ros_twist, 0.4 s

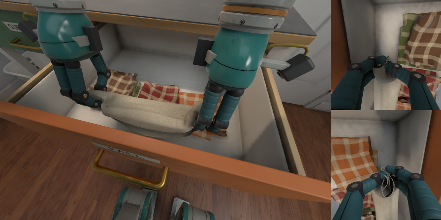R 285 -31 96, -29 1 -96, -96 0 29, 0, tips 0 -5 143, 12 7 145, -12 8 145. L 284 198 95, -28 0 -96, 96 0 -28, 0, tips 0 6 142, 12 -7 145, -12 -8 145. Base. Head 14 58. Camera 166 17 299, 51 13 -85, 24 -97 0

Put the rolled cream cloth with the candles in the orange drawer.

right_twist: {linear: {x: -0.046, y: 0.000, z: -0.044}, angular: {x: -0.01, y: 0.03, z: 0.00}}
right_gripper: {position: 0.000}
right_thumb: {thumb_x: 0.000, thumb_y: 0.000, thumb_z: 0.000}
right_index: {index_x: 0.000, index_y: 0.000, index_z: 0.000}
right_middle: {middle_x: 0.000, middle_y: 0.000, middle_z: 0.000}
left_twist: {linear: {x: -0.046, y: -0.001, z: -0.044}, angular: {x: -0.01, y: 0.03, z: 0.00}}
left_gripper: {position: 0.000}
left_thumb: {thumb_x: 0.000, thumb_y: 0.000, thumb_z: 0.000}
left_index: {index_x: 0.000, index_y: 0.000, index_z: 0.000}
left_middle: {middle_x: 0.000, middle_y: 0.000, middle_z: 0.000}
cmd_vel: {linear: {x: 0.000, y: 0.000}, angular: {z: 0.000}}
head: {pan: 0.00, tilt: 0.00}
